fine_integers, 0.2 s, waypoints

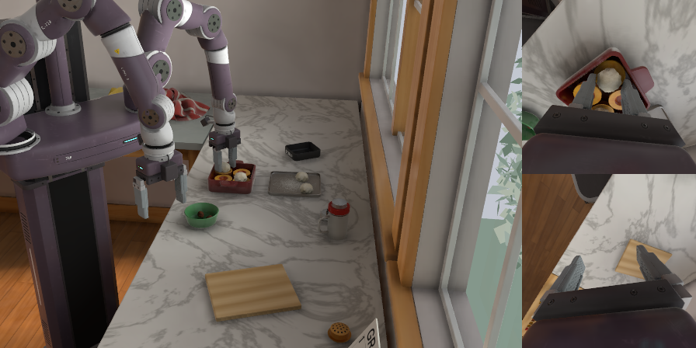R 349 22 220, 0 0 -100, 0 100 0, 94. L 18 491 54, 0 1 -100, 9 100 1, 47. Base. Camera 1317 -605 854, -64 63 -44, 69 72 1
34875,2205,21977,1,-31402,35,9400,1756,49145,5397,-1464,-31333,-115,4655,0,0,0

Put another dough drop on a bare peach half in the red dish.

34879,2201,21977,1,-31401,35,9400,1949,49385,7697,-1463,-31332,-119,4655,2,-21,-1
